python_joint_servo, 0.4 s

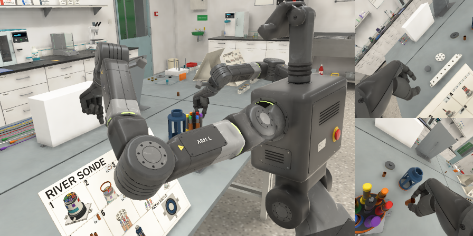R joints 98 34 -88 116 58 -91 87, 482 -89 186, 1 0 -100, 99 -12 1, 4, tips 15 34 124, 15 61 125, 7 45 64, -10 42 57, -21 41 52. L joints 141 89 -101 112 90 -90 22, 383 440 332, 0 0 -100, -100 0 0, 9, tips 15 -30 124, 15 -65 125, 6 -43 74, -10 -40 66, -22 -39 60. Torso joints 263. Base. Camera -345 830 626, 69 -64 -34, -69 -72 -3
right.servo_j([1.716, 0.594, -1.531, 2.018, 1.009, -1.587, 1.524])
right.gripper.move(0.004)
right.move_thumb(0.015, 0.034, 0.124)
right.move_index(0.015, 0.061, 0.125)
right.move_middle(0.007, 0.045, 0.064)
right.move_ring(-0.010, 0.042, 0.057)
right.move_little(-0.021, 0.041, 0.052)
left.servo_j([2.466, 1.556, -1.759, 1.947, 1.573, -1.569, 0.389])
left.gripper.move(0.009)
left.move_thumb(0.015, -0.030, 0.124)
left.move_index(0.015, -0.065, 0.125)
left.move_middle(0.006, -0.043, 0.074)
left.move_ring(-0.010, -0.040, 0.066)
left.move_little(-0.022, -0.039, 0.060)
torso.move(0.263)
base.move(0.000, 0.000, 0.000)

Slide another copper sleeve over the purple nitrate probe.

right.servo_j([1.927, 0.423, -1.539, 1.941, 1.236, -1.826, 1.835])
right.gripper.move(0.001)
right.move_thumb(0.016, 0.041, 0.122)
right.move_index(0.016, 0.055, 0.123)
right.move_ring(-0.011, 0.042, 0.057)
left.servo_j([2.472, 1.553, -1.754, 1.944, 1.577, -1.577, 0.389])
left.move_thumb(0.016, -0.030, 0.124)
left.move_middle(0.006, -0.044, 0.074)
left.move_little(-0.021, -0.039, 0.060)
torso.move(0.260)
